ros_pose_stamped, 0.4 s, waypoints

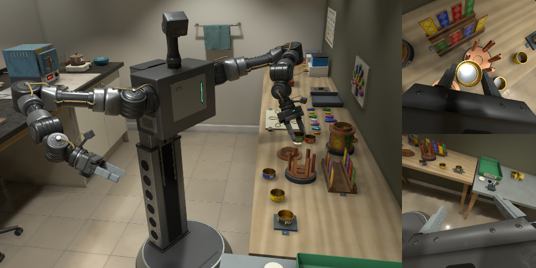R 312 -523 1105, 73 51 -46, 68 -62 39, 110. L 533 255 1013, 51 -12 -85, -23 -97 0, 55. Base. Camera 1164 -1028 1673, -63 66 -42, 74 67 -5
right_pose: {position: {x: 0.3121, y: -0.5228, z: 1.1054}, orientation: {x: -0.735, y: -0.436, z: -0.518, w: 0.040}}
right_gripper: {position: 0.1100}
left_pose: {position: {x: 0.5330, y: 0.2546, z: 1.0129}, orientation: {x: 0.955, y: -0.111, z: 0.272, w: 0.029}}
left_gripper: {position: 0.0546}
base: {forward: 0.0000, left: 0.0000, turn_left: 0.000}

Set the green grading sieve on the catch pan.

right_pose: {position: {x: 0.3122, y: -0.5229, z: 1.1055}, orientation: {x: -0.735, y: -0.437, z: -0.518, w: 0.041}}
left_pose: {position: {x: 0.5799, y: 0.1568, z: 1.0169}, orientation: {x: 0.949, y: -0.153, z: 0.273, w: 0.043}}
left_gripper: {position: 0.0460}
